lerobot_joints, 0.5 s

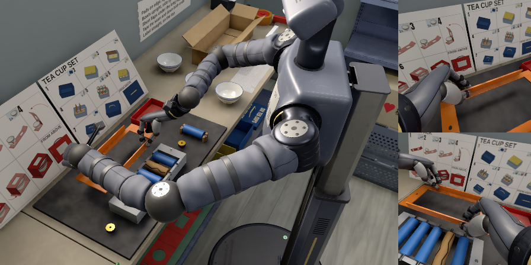R joints 56 30 -79 117 19 -78 113, 515 -1 115, 16 48 -86, 95 -32 0, 0, tips 14 40 124, 18 52 125, 6 53 125, -10 41 57, -22 42 51. L joints 75 34 -88 65 106 -38 9, 675 105 115, -17 -47 -86, -94 34 1, 0, tips 15 -37 124, 25 -50 126, 6 -50 125, -10 -42 56, -22 -42 51. Torso joints 760. Base. Camera 206 921 1055, 10 -73 -68, -99 -17 3
{"right_j1.pos": 56.4, "right_j2.pos": 30.4, "right_j3.pos": -78.5, "right_j4.pos": 116.7, "right_j5.pos": 18.8, "right_j6.pos": -78.3, "right_j7.pos": 112.8, "right_grip.pos": 0, "right_thumb_x.pos": 14.1, "right_thumb_y.pos": 39.6, "right_thumb_z.pos": 123.5, "right_index_x.pos": 18.1, "right_index_y.pos": 52.4, "right_index_z.pos": 124.6, "right_middle_x.pos": 6.2, "right_middle_y.pos": 52.6, "right_middle_z.pos": 124.6, "right_ring_x.pos": -10.3, "right_ring_y.pos": 41.5, "right_ring_z.pos": 56.6, "right_little_x.pos": -21.9, "right_little_y.pos": 41.6, "right_little_z.pos": 51.5, "left_j1.pos": 75.1, "left_j2.pos": 33.6, "left_j3.pos": -87.8, "left_j4.pos": 65.5, "left_j5.pos": 105.8, "left_j6.pos": -38.0, "left_j7.pos": 9.4, "left_grip.pos": 0, "left_thumb_x.pos": 15.2, "left_thumb_y.pos": -37.2, "left_thumb_z.pos": 123.9, "left_index_x.pos": 24.9, "left_index_y.pos": -50.1, "left_index_z.pos": 125.6, "left_middle_x.pos": 5.6, "left_middle_y.pos": -49.8, "left_middle_z.pos": 125.1, "left_ring_x.pos": -10.1, "left_ring_y.pos": -42.1, "left_ring_z.pos": 56.3, "left_little_x.pos": -21.8, "left_little_y.pos": -41.7, "left_little_z.pos": 51.3, "t1.pos": 760.1, "forward.pos": 0.0, "left.pos": 0.0, "turn_left.pos": 0.0}

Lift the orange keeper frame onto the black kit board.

{"right_j1.pos": 52.8, "right_j2.pos": 30.4, "right_j3.pos": -79.8, "right_j4.pos": 103.9, "right_j5.pos": 15.4, "right_j6.pos": -65.1, "right_j7.pos": 110.7, "right_grip.pos": 0, "right_thumb_x.pos": 19.0, "right_thumb_y.pos": 70.7, "right_thumb_z.pos": 106.9, "right_index_x.pos": 20.6, "right_index_y.pos": 41.2, "right_index_z.pos": 120.4, "right_middle_x.pos": 5.0, "right_middle_y.pos": 38.6, "right_middle_z.pos": 115.8, "right_ring_x.pos": -10.2, "right_ring_y.pos": 43.4, "right_ring_z.pos": 55.7, "right_little_x.pos": -21.2, "right_little_y.pos": 40.8, "right_little_z.pos": 52.1, "left_j1.pos": 68.6, "left_j2.pos": 19.0, "left_j3.pos": -80.7, "left_j4.pos": 38.9, "left_j5.pos": 112.3, "left_j6.pos": -40.7, "left_j7.pos": -9.8, "left_grip.pos": 0, "left_thumb_x.pos": 19.2, "left_thumb_y.pos": -70.1, "left_thumb_z.pos": 107.0, "left_index_x.pos": 19.0, "left_index_y.pos": -32.6, "left_index_z.pos": 116.8, "left_middle_x.pos": 4.3, "left_middle_y.pos": -34.6, "left_middle_z.pos": 115.4, "left_ring_x.pos": -10.5, "left_ring_y.pos": -41.7, "left_ring_z.pos": 56.7, "left_little_x.pos": -21.2, "left_little_y.pos": -40.8, "left_little_z.pos": 52.0, "t1.pos": 760.2, "forward.pos": 0.1, "left.pos": 0.0, "turn_left.pos": 0.0}
